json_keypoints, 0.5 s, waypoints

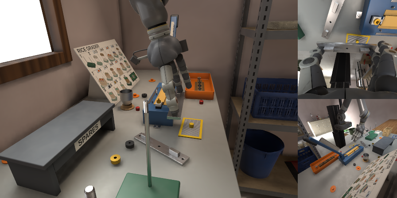R 460 -124 146, -27 4 -96, -14 -99 0, 138, tips 0 -83 177, 30 97 176, 0 78 179, -30 95 176. Base. Camera 482 397 356, 11 -91 -39, -99 -11 -4
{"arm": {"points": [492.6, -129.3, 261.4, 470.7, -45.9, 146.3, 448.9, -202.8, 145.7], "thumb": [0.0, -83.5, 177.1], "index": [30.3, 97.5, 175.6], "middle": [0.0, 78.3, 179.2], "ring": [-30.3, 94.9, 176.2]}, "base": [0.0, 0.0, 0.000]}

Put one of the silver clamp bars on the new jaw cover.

{"arm": {"points": [556.9, -304.7, 257.8, 534.3, -229.0, 142.4, 514.5, -371.5, 142.4], "thumb": [0.0, -70.1, 180.4], "index": [30.3, 97.1, 175.8], "middle": [0.0, 57.9, 181.9], "ring": [-30.3, 94.7, 176.3]}, "base": [-0.1, 0.0, 0.000]}
